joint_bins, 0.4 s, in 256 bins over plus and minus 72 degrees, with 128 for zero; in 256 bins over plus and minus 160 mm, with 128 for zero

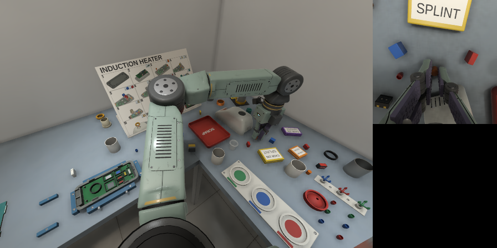R joints 8 107 88 94 73 90 -99, 519 -444 25, 0 0 -100, 5 100 0, 9. Torso joints 583. Base. Camera 234 -27 467, 69 -24 -68, -32 -95 0

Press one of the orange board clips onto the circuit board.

128 132 124 126 124 132 129 0 128 128 128 128
